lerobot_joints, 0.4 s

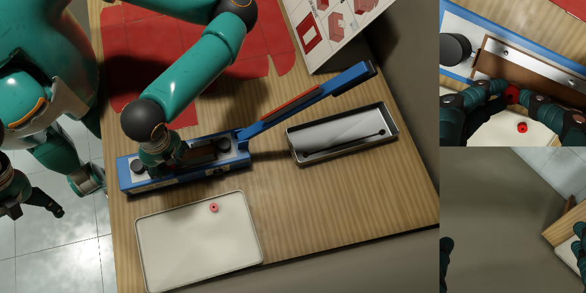R joints 120 41 -83 110 101 -107 -18, 391 -91 283, 20 -43 -88, -27 84 -48, 126, tips 0 -75 146, 12 74 147, -12 74 147. L joints 61 58 -48 124 -103 100 163, 372 185 101, 1 0 -100, 0 100 0, 10, tips 0 14 145, 12 -13 146, -12 -13 146. Torso joints 475. Base. Camera 643 172 829, -30 17 -94, 58 81 -5
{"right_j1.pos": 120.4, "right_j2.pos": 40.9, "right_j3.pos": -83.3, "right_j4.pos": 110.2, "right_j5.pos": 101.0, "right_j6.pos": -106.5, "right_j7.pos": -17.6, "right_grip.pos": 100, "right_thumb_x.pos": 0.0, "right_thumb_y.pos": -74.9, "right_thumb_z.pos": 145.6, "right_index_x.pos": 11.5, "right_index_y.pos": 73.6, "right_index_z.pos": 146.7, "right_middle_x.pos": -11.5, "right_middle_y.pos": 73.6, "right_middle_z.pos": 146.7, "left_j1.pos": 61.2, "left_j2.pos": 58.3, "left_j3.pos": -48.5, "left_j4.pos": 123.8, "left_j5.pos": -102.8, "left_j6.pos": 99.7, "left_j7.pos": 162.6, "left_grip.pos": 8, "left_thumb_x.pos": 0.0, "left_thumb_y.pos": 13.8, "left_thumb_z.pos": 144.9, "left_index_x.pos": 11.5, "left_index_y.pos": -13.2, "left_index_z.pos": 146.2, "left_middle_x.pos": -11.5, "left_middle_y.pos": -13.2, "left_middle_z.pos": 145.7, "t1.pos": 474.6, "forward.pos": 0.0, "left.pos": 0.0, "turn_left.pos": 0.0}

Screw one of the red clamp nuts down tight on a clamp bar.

{"right_j1.pos": 120.4, "right_j2.pos": 41.0, "right_j3.pos": -83.3, "right_j4.pos": 110.2, "right_j5.pos": 101.0, "right_j6.pos": -106.5, "right_j7.pos": -17.6, "right_grip.pos": 100, "right_thumb_x.pos": 0.0, "right_thumb_y.pos": -74.9, "right_thumb_z.pos": 145.6, "right_index_x.pos": 11.5, "right_index_y.pos": 73.6, "right_index_z.pos": 146.7, "right_middle_x.pos": -11.5, "right_middle_y.pos": 73.6, "right_middle_z.pos": 146.8, "left_j1.pos": 62.8, "left_j2.pos": 58.9, "left_j3.pos": -50.5, "left_j4.pos": 123.5, "left_j5.pos": -102.3, "left_j6.pos": 98.2, "left_j7.pos": 134.9, "left_grip.pos": 0, "left_thumb_x.pos": 0.0, "left_thumb_y.pos": 3.5, "left_thumb_z.pos": 140.9, "left_index_x.pos": 11.5, "left_index_y.pos": -3.7, "left_index_z.pos": 142.7, "left_middle_x.pos": -11.5, "left_middle_y.pos": -6.1, "left_middle_z.pos": 143.7, "t1.pos": 474.6, "forward.pos": -0.1, "left.pos": 0.0, "turn_left.pos": 0.0}
